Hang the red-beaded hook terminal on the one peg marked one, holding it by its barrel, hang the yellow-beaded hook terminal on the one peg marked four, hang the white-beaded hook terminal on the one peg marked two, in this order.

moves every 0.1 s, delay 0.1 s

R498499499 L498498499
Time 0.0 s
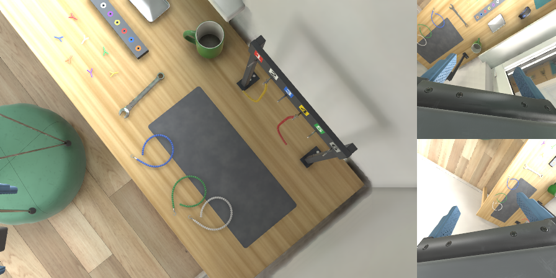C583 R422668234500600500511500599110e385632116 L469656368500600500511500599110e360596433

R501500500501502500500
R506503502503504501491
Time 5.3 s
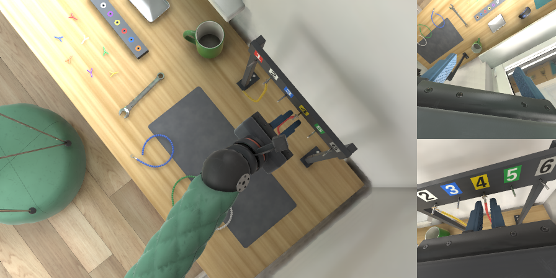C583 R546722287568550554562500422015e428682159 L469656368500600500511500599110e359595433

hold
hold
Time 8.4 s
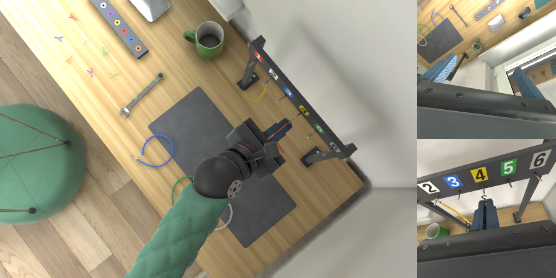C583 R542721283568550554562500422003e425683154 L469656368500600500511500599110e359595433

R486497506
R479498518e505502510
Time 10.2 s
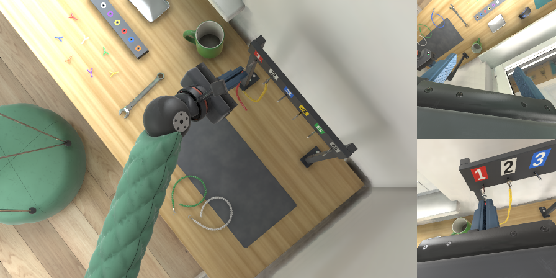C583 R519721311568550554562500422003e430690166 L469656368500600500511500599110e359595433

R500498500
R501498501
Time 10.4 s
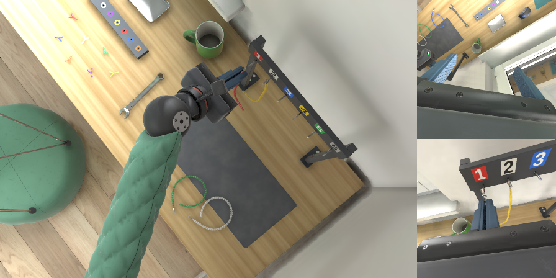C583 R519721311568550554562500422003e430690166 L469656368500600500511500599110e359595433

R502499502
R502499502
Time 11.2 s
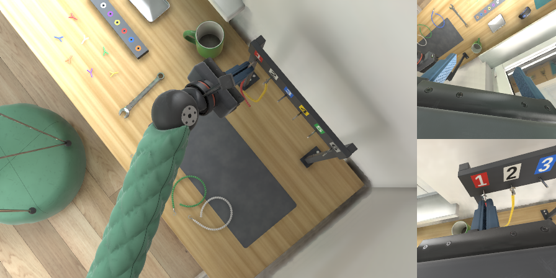C583 R523722314568550554562500422003e431690170 L469656368500600500511500599110e359595433

hold
hold
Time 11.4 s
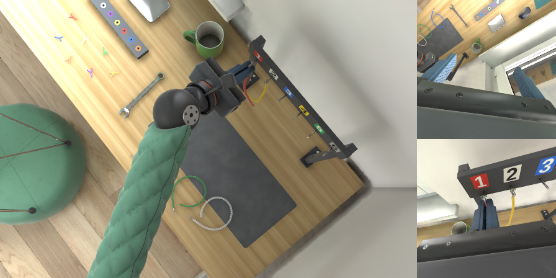C583 R524722315568550554562500422003e431690170 L469656368500600500511500599110e359595433

hold
hold
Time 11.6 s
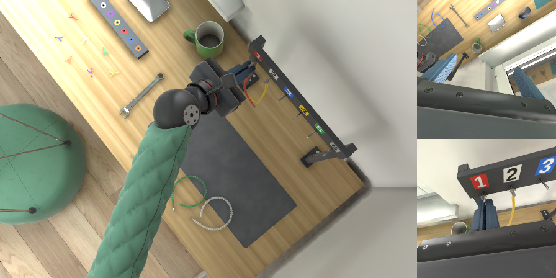C583 R524722315568550554562500422003e431690170 L469656368500600500511500599110e359595433

hold
hold
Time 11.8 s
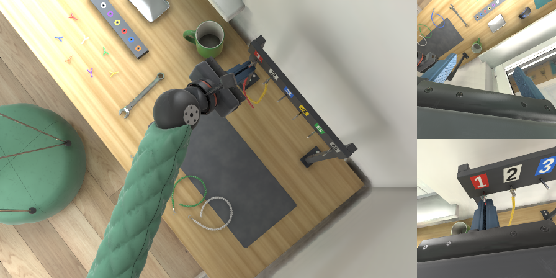C583 R524722315568550554562500422003e431690170 L469656368500600500511500599110e359595433

R498499499500500500511
hold
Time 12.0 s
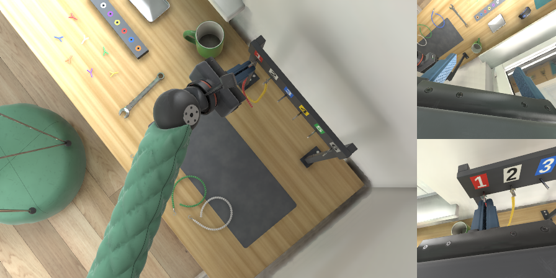C583 R524722315568550554562500422003e431690170 L469656368500600500511500599110e359595433

hold
hold
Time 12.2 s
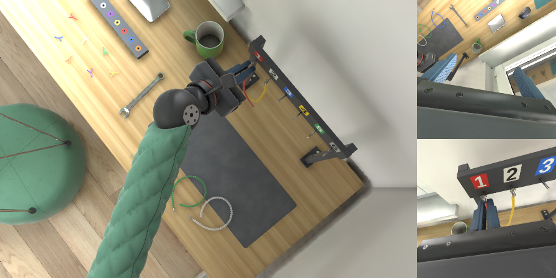C583 R523722315568550554562500422014e431690170 L469656368500600500511500599110e359595433

hold
hold
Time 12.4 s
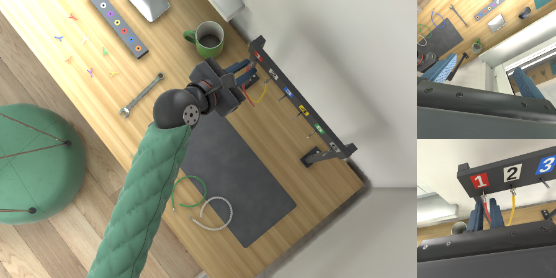C583 R523723315568550554562500422014e431690170 L469656368500600500511500599110e359595433

R496498497
R493498494
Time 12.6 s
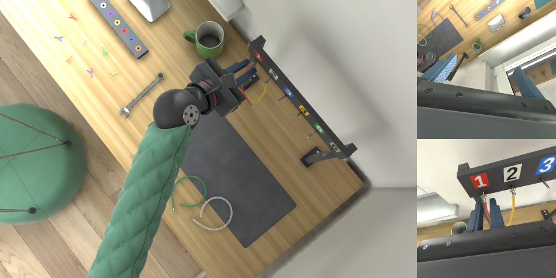C583 R523722315568550554562500422014e431690170 L469656368500600500511500599110e359595433

R488498490e498499494
R486498487
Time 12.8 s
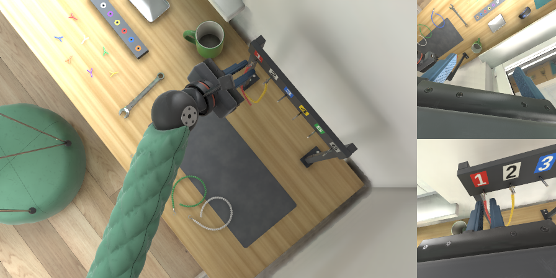C583 R522722313568550554562500422014e431690169 L469656368500600500511500599110e359595433

R491498483
R499499479
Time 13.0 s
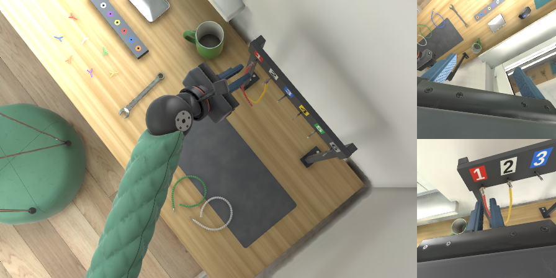C583 R520722311568550554562500422014e430690166 L469656368500600500511500599110e359595433

R509499477
R515499478e498493494
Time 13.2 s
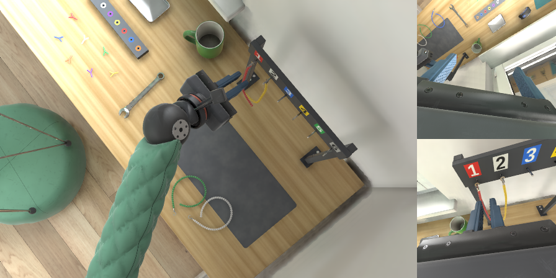C583 R519722306568550554562500422014e428690162 L469656368500600500511500599110e359595433

R513498485e500494499
R507497494
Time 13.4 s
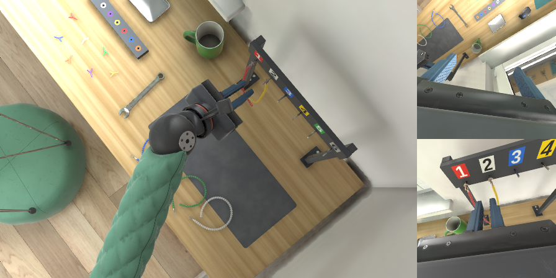C583 R523723302568550554562500422014e427689159 L469656368500600500511500599110e359595433

R502498499
hold
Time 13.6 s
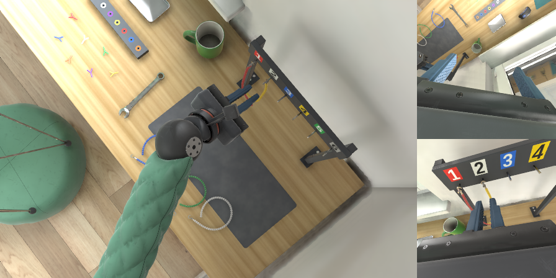C583 R525722300568550554562500422014e427688159 L469656368500600500511500599110e359595433

hold
hold
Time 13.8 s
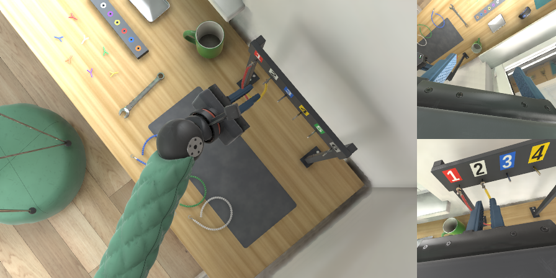C583 R525722301568550554562500422014e427688159 L469656368500600500511500599110e359595433

R501498501
R505498503
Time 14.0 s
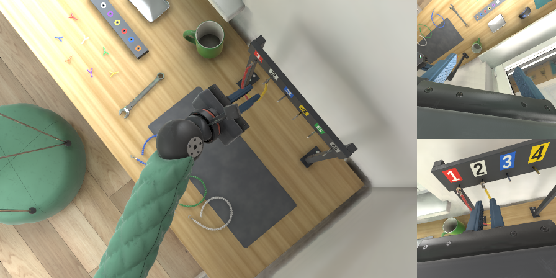C583 R525722300568550554562500422014e427688159 L469656368500600500511500599110e359595433

R507498506
R509498508
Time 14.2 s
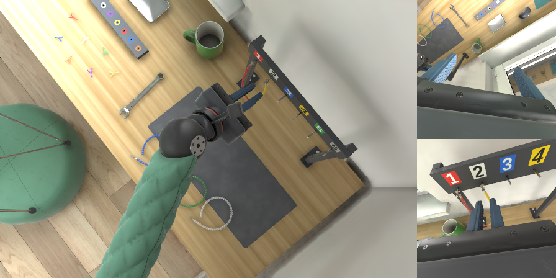C583 R527722302568550554562500422014e428688160 L469656368500600500511500599110e359595433

R508498507
R506498505
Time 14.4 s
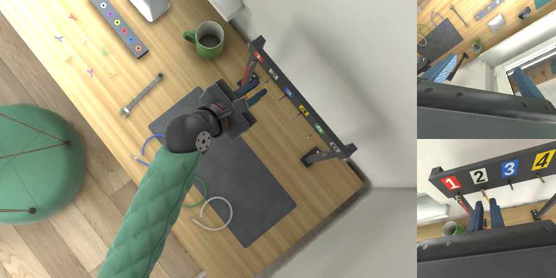C583 R529722304568550554562500422014e429688163 L469656368500600500511500599110e359595433

R503498502
R502498501
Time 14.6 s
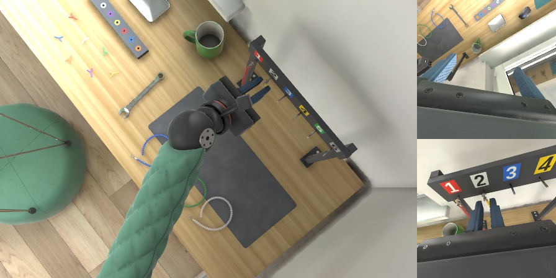C583 R531722305568550554562500422014e430688165 L469656368500600500511500599110e359595433

hold
hold
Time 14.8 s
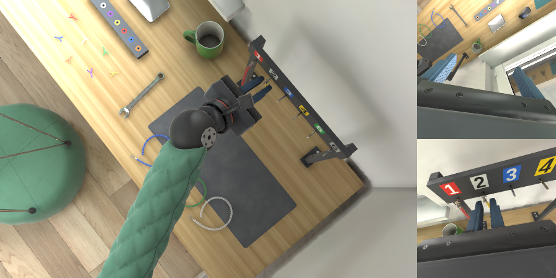C583 R531722305568550554562500422014e430688166 L469656368500600500511500599110e359595433

hold
R498499499500500500496
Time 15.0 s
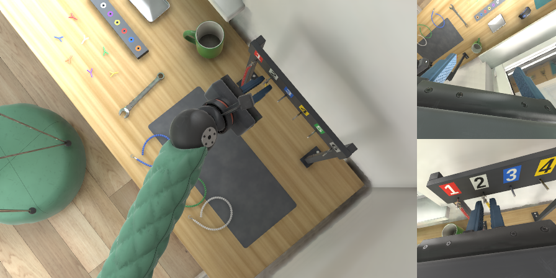C583 R531722305568550554562500422014e430688166 L469656368500600500511500599110e359595433

hold
hold
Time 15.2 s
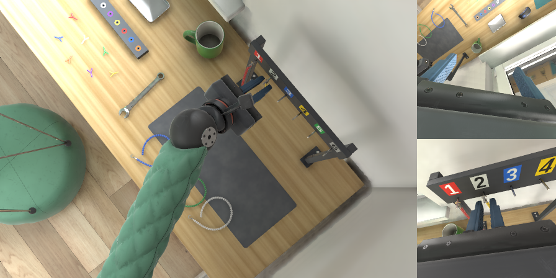C583 R531722305568550554562500422014e430688166 L469656368500600500511500599110e359595433

R499498499500500500497
hold
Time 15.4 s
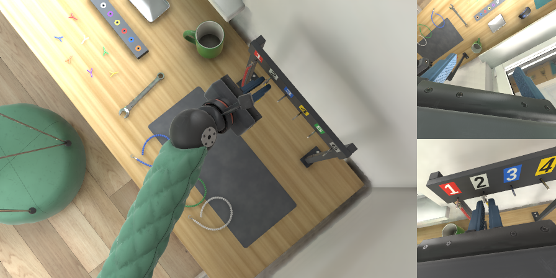C583 R531722305568550554562500422005e430688166 L469656368500600500511500599110e359595433

R498498499500500500497
hold
